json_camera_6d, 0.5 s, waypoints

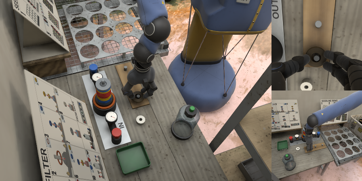R 13 14 1126, -6 56 83, 94 -24 24, 32, tips 0 -28 176, 15 26 177, -15 26 177. Base. Camera 981, 7 -56 -82
{"arm": {"position": [0.013, 0.014, 1.126], "rotation": [-0.331, -0.792, 0.512, 0.941, -0.240, 0.237], "gripper": 0.032, "thumb": [0.000, -0.028, 0.176], "index": [0.015, 0.026, 0.177], "middle": [-0.015, 0.026, 0.177]}, "base": [0.000, 0.000, 0.000]}

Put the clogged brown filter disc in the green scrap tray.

{"arm": {"position": [0.013, 0.001, 1.103], "rotation": [-0.331, -0.793, 0.512, 0.941, -0.241, 0.237], "gripper": 0.017, "thumb": [0.000, -0.020, 0.173], "index": [0.015, 0.020, 0.175], "middle": [-0.015, 0.021, 0.175]}, "base": [0.000, 0.000, 0.000]}
